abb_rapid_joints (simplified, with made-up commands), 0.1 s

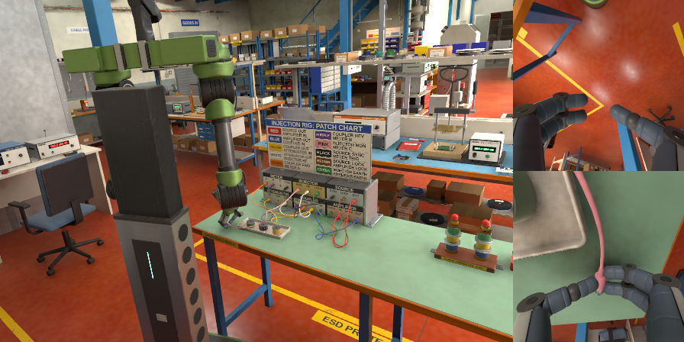R joints -34 -20 96 -34 -45 -102, 356 -60 8, 9 26 -96, -94 34 0, 4, tips 0 -8 125, 12 13 129, -12 12 130. L joints 2 -18 116 -43 -99 -68, 372 319 135, 25 11 -96, -42 91 0, 27, tips 0 23 129, 12 -21 131, -12 -21 131. Torso joints 816. Base. Camera -1069 -805 838, 88 35 -33, 34 -94 -9
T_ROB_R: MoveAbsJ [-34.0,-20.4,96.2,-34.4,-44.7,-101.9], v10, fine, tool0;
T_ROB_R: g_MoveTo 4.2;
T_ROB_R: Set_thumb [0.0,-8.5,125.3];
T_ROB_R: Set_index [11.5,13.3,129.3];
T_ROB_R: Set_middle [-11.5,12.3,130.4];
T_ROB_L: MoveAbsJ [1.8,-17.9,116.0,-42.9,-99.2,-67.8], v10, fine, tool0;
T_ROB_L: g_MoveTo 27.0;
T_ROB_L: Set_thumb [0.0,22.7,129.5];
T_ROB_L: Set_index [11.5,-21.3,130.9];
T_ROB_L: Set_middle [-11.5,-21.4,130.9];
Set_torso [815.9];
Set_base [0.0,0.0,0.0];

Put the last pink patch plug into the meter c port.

T_ROB_R: MoveAbsJ [-33.7,-22.2,104.0,-31.7,-50.2,-105.3], v400, fine, tool0;
T_ROB_R: g_MoveTo 0.0;
T_ROB_R: Set_thumb [0.0,4.0,117.8];
T_ROB_R: Set_index [11.5,1.8,123.3];
T_ROB_R: Set_middle [-11.5,-1.7,122.4];
T_ROB_L: g_MoveTo 26.8;
T_ROB_L: Set_index [11.5,-21.2,131.0];
T_ROB_L: Set_middle [-11.5,-21.3,130.9];
Set_base [0.1,0.0,0.0];
